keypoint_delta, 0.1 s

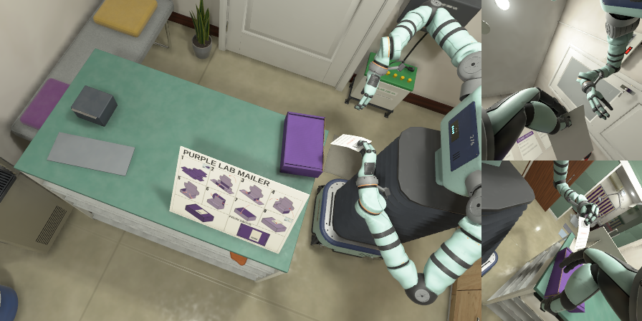R 529 1038 684, -10 100 2, -37 -2 -93, 60, tips 13 3 104, 18 75 105, 3 75 105. L 480 986 470, -6 47 88, 3 88 -47, 0, tips 13 -36 104, 17 -46 104, 4 -44 105. Base. Camera 2101, 7 92 38, 100 -8 0

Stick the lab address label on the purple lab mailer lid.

R501499499501501504498501495t500500500i500500500m500500500 L501500498499500501499500501t501493497i500506498m499505498 B506476515
